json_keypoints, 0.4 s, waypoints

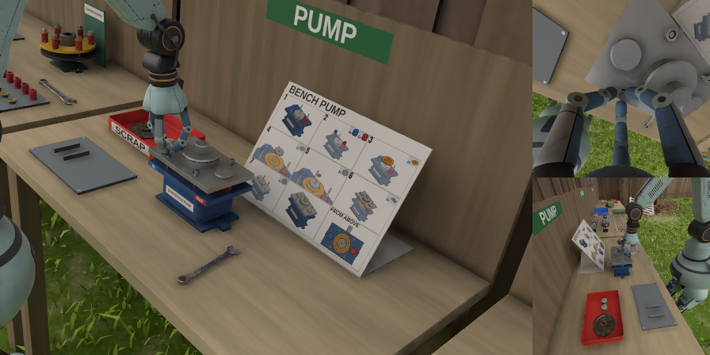R 399 -31 150, 7 -7 -100, 10 -99 8, 14, tips 0 -15 146, 13 8 146, -13 7 146. Base. Camera -324 -1022 758, 64 60 -48, 73 -68 12
{"arm": {"points": [390.2, -23.1, 269.9, 397.0, -14.7, 149.2, 400.4, -48.1, 151.8], "thumb": [0.0, -15.3, 146.2], "index": [12.9, 7.6, 146.4], "middle": [-12.5, 6.9, 145.9]}, "base": [0.0, 0.0, 0.000]}

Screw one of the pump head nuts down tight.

{"arm": {"points": [390.0, -23.4, 270.0, 384.1, -22.0, 148.9, 413.2, -40.1, 152.2], "thumb": [0.0, -14.9, 146.1], "index": [13.1, 7.7, 146.3], "middle": [-12.7, 7.4, 146.7]}}
